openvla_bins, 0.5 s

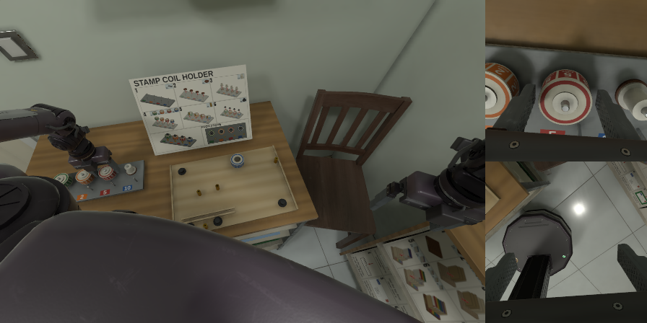R 345 113 435, 0 53 85, 93 32 -20, 110. L -516 38 779, 0 53 85, 97 -19 12, 65. Base. Head 22 58. Camera 722, 0 -53 -85

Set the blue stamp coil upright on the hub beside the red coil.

128 128 128 128 128 128 255 130 115 107 128 128 128 151 128 128 128 128 128
